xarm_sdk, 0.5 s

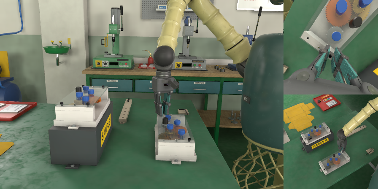R 583 23 942, 0 1 -100, 96 27 0, 16. Base. Camera 761 1029 1271, -9 -97 -25, -100 8 2
arm.set_servo_cartesian([582.8, 22.7, 942.1, -179.9, -0.4, 105.7])
arm.set_gripper_position(118)
base.move(0.0, 0.0, 0.0)

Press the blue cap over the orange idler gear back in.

arm.set_servo_cartesian([579.7, 34.4, 972.3, -179.9, -0.1, 113.6])
arm.set_gripper_position(270)
